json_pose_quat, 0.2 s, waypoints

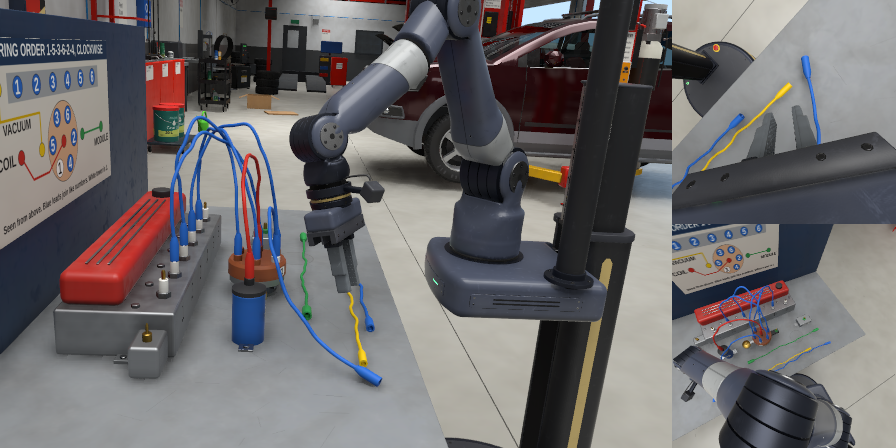R 374 333 950, -25 12 -96, 45 89 -1, 23. Base. Camera 456 1227 1293, -6 -96 -27, -100 5 6
{"arm": {"position": [0.374, 0.333, 0.950], "rotation": [0.138, -0.231, -0.963, -0.029], "gripper": 0.023}, "base": [0.000, 0.000, 0.000]}

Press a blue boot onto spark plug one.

{"arm": {"position": [0.370, 0.374, 0.918], "rotation": [0.236, -0.254, -0.936, -0.061]}}
